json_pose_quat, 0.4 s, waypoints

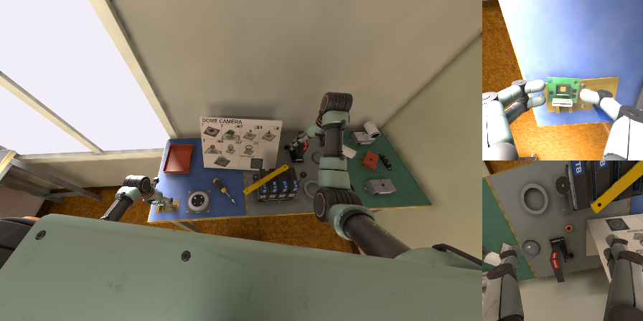R 573 -239 261, 0 0 -100, 0 100 0, 126, tips 0 -75 146, 12 74 147, -12 74 147. L 318 446 13, 0 0 -100, 3 -100 0, 47, tips 0 33 130, 12 -31 130, -12 -31 130. Base. Camera 122 9 839, 51 6 -86, 12 -99 0
{"right": {"position": [0.573, -0.239, 0.261], "rotation": [0.001, 0.000, -1.000, 0.000], "gripper": 0.126, "thumb": [0.000, -0.075, 0.146], "index": [0.012, 0.074, 0.147], "middle": [-0.012, 0.074, 0.147]}, "left": {"position": [0.318, 0.446, 0.013], "rotation": [0.001, 1.000, 0.017, 0.000], "gripper": 0.047, "thumb": [0.000, 0.033, 0.130], "index": [0.012, -0.031, 0.130], "middle": [-0.012, -0.031, 0.130]}, "base": [0.000, 0.000, 0.000]}

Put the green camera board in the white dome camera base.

{"left": {"position": [0.318, 0.445, 0.011], "rotation": [0.000, 1.000, 0.017, 0.001], "gripper": 0.046, "thumb": [0.000, 0.031, 0.129], "index": [0.012, -0.029, 0.131], "middle": [-0.012, -0.029, 0.131]}}
